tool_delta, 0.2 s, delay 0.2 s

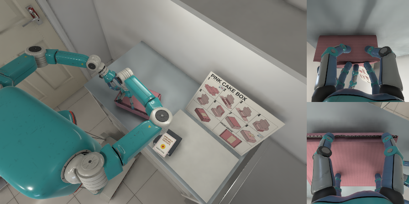R -140 944 457, -3 100 -7, -34 6 94, 126, tips 0 -70 124, 70 0 124, 0 75 122, -75 0 123. L -205 965 553, 61 74 -28, -17 47 87, 45, tips 0 29 123, 29 0 123, 0 -30 123, -29 0 123. Base. Camera 1886, 0 91 42, 100 0 0

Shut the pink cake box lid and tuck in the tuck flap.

R502499506507507500491t500497499i502500500m500493503r507500503 L506504506498502500485t500501500i501500499m500508499r504500500 B500500500
